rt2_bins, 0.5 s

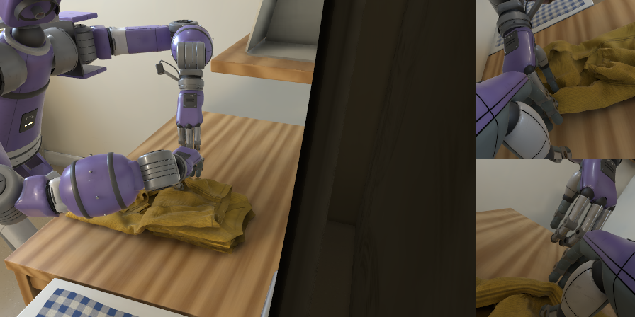R 528 9 67, -13 41 -90, -6 90 42, 30, tips 15 24 124, 21 70 125, 4 69 125, -12 70 121. L 489 94 123, -9 18 -98, -43 88 20, 30, tips 15 -24 124, 21 -69 126, 4 -69 126, -12 -70 122. Base. Camera 955 -708 592, -32 81 -49, 92 38 3

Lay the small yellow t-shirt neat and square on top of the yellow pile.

0 129 124 128 100 125 128 176 128 128 128 128 128 128 128 128 128 128 128 128 128 128 128 128 128 128 176 128 128 128 128 128 128 128 128 128 128 128 128 128 128 128
